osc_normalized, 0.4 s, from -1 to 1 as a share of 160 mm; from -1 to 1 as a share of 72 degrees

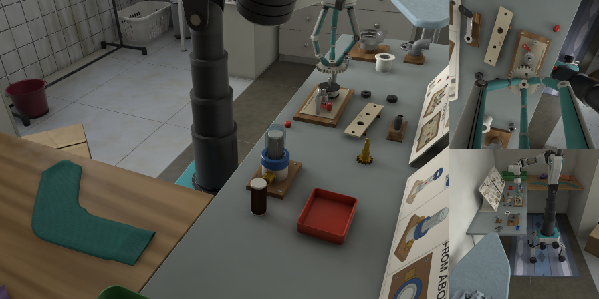R 390 -69 941, 0 0 -100, -95 31 0, 17, tips 0 -16 198, 13 8 198, -12 7 198. Base. Camera 543 -1125 1377, -34 76 -56, 92 38 -5

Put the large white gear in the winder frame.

[0.003, 0.000, -0.042, 0.000, 0.000, 0.000, 0.98, 0.000, 0.000, 0.000, 0.000, 0.000, 0.000, 0.000, 0.000, 0.000, 0.000, 0.000, 0.000]
